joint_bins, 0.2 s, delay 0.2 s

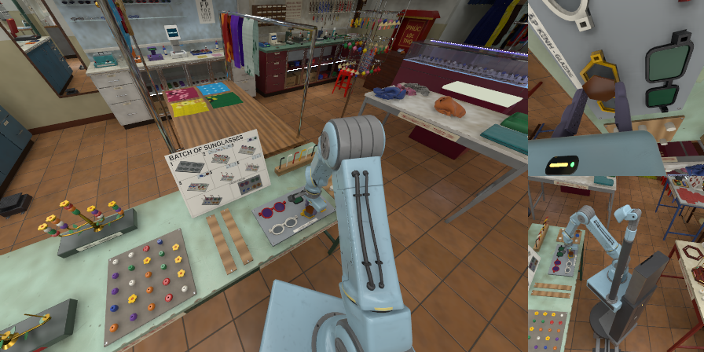R joints -23 43 -10 112 8 30 40, 521 130 39, 0 0 -100, 72 69 0, 43. Torso joints 550. Base. Head 15 46. Camera 18 205 713, 67 18 -72, 26 -97 0

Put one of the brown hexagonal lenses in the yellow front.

128 128 128 128 128 128 128 137 128 128 128 128 128 128
